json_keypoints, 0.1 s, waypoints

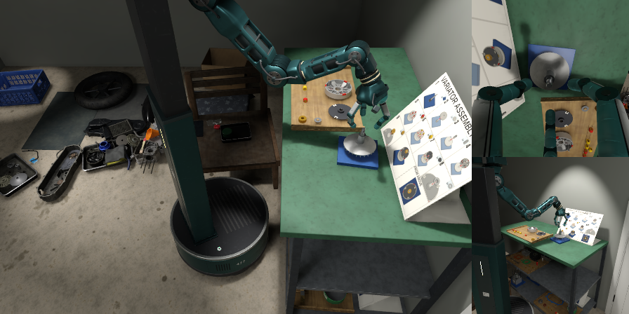R 448 -399 156, 0 0 -100, -46 89 0, 68, tips 0 -43 153, 36 21 152, -36 21 153. Base. Camera -290 -1075 964, 25 65 -72, 91 -42 -6
{"arm": {"points": [447.0, -399.2, 275.7, 467.7, -438.3, 155.9, 427.4, -360.5, 155.5], "thumb": [0.0, -43.0, 152.5], "index": [36.1, 20.8, 152.3], "middle": [-36.2, 20.9, 152.6]}, "base": [0.0, 0.0, 0.000]}

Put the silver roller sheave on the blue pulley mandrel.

{"arm": {"points": [455.3, -383.4, 277.6, 480.7, -431.8, 157.5, 430.0, -334.5, 157.7], "thumb": [0.0, -55.2, 152.5], "index": [48.3, 28.1, 152.2], "middle": [-48.4, 28.1, 152.5]}, "base": [0.0, 0.0, 0.001]}
